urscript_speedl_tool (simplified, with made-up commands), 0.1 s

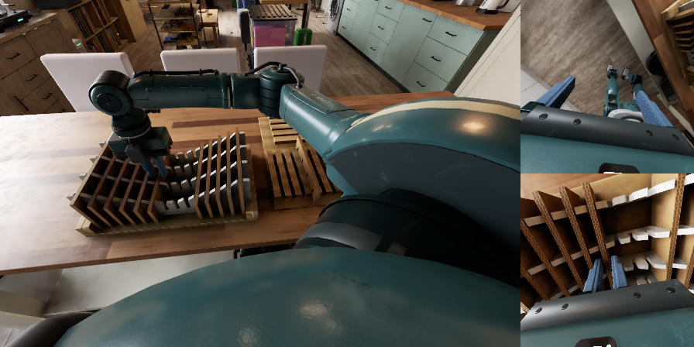R -258 388 345, 0 100 -1, 99 0 11, 17. L -377 171 -50, 0 100 0, 70 0 72, 110. Base. Head -46 49. Camera 466, 0 75 66, 100 0 0

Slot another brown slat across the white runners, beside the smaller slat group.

right: speedl(in_tool([-0.004, 0.123, -0.130, 0.00, 0.00, 0.00]), a=5)
right: rq_move(216)
left: speedl(in_tool([0.000, 0.000, 0.000, 0.00, 0.00, 0.00]), a=5)
left: rq_move(0)
set_base([0.000, 0.000, 0.00])
set_head([0.00, 0.00])
